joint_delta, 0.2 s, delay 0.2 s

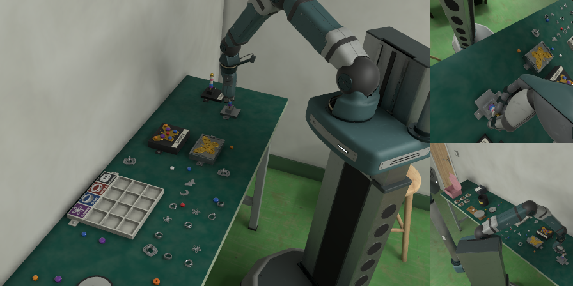R joints 80 61 84 35 -133, 123 -559 90, -37 -48 -80, 49 63 -60, 6, tips 12 16 126, 19 37 110, 5 39 107. Torso joints 777. Base. Camera 965 846 1083, -39 -70 -60, -89 45 6

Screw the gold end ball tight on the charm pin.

R496544400557911497t500502500i500500499m500500500 B500500500
